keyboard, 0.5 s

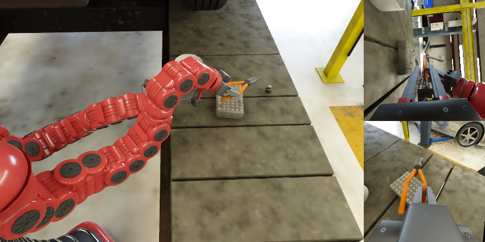R 184 640 657, 62 69 36, 50 0 -86, 11. L 52 645 671, 93 4 35, 3 -100 2, 25. Camera 1810, 0 77 64, 100 -1 0

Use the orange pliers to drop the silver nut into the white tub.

R> f3 x11 L> f3
